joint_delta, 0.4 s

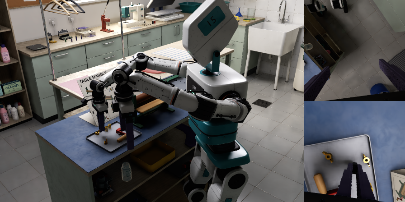R joints 104 24 -120 60 -67 76 16, 599 -225 59, 0 0 -100, 24 -97 0, 11. L joints 118 33 -96 64 108 -108 33, 538 257 289, 0 0 -100, 0 100 0, 128. Torso joints 397. Base. Camera 693 1234 922, -23 -87 -44, -96 27 -2

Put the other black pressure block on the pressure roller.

R630635521703491572223489 L499501500501500501500500 B500500500
